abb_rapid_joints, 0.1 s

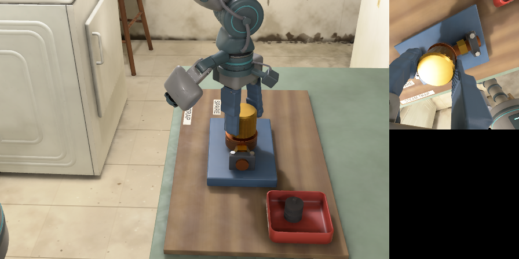R joints -21 47 85 0 47 -122, 617 230 100, 0 0 -100, -60 -80 0, 61. Torso joints 302. Base. Camera 643 -634 691, -10 82 -57, 99 11 -2
MoveAbsJ [-21.4,47.3,85.3,0.2,47.4,-121.9], vmax, fine, tool0;
g_MoveTo 61.2;
Set_torso [301.8];
Set_base [0.0,0.0,0.0];

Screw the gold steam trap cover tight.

MoveAbsJ [-22.7,46.9,86.2,0.3,46.9,-91.6], vmax, fine, tool0;
g_MoveTo 51.6;
Set_base [0.2,0.2,0.0];
